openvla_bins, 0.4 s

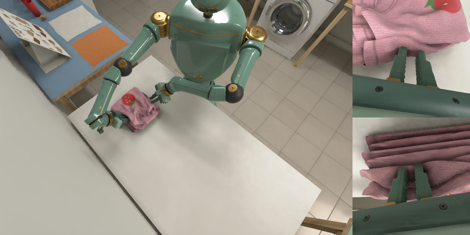R -284 9 981, 45 -2 89, -77 -52 38, 14. L -143 -106 1027, -71 34 62, -32 -94 16, 16. Base. Camera 948, -2 -42 -91

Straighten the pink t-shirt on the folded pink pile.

129 128 131 127 129 128 32 128 128 128 128 128 128 38 128 128 128
